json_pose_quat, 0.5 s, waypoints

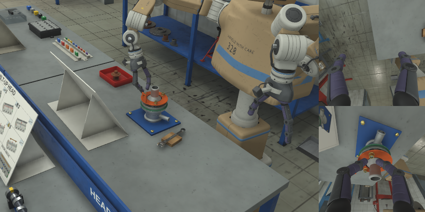R 403 -251 153, -15 31 -94, -92 -39 1, 19, tips 0 -18 146, 0 17 147. L 372 427 382, 0 0 -100, 0 -100 0, 126, tips 0 75 146, 0 -74 147. Base. Camera 1099 991 961, -45 -72 -53, -86 50 6
{"right": {"position": [0.403, -0.251, 0.153], "rotation": [0.092, -0.820, 0.544, 0.150], "gripper": 0.019, "thumb": [0.000, -0.018, 0.146], "index": [0.000, 0.017, 0.147]}, "left": {"position": [0.372, 0.427, 0.382], "rotation": [0.000, -1.000, 0.000, 0.001], "gripper": 0.126, "thumb": [0.000, 0.075, 0.146], "index": [0.000, -0.074, 0.147]}, "base": [0.000, 0.000, 0.000]}

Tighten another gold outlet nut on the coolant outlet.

{"right": {"position": [0.403, -0.250, 0.132], "rotation": [0.094, -0.821, 0.543, 0.148]}, "left": {"position": [0.372, 0.428, 0.382], "rotation": [-0.001, -1.000, 0.000, 0.001]}}
